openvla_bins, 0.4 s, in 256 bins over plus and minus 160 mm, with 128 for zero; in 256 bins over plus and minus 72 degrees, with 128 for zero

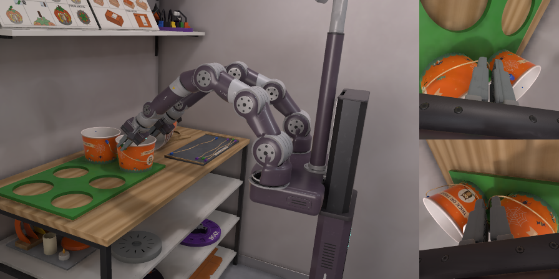R -270 -10 1723, -68 64 37, 64 76 -12, 10. L -343 26 1516, -63 60 50, -69 -72 0, 10. Base. Camera 628, 6 -96 -29

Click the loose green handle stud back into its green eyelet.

128 128 128 128 128 128 0 126 138 138 128 128 128 0 128 128 128
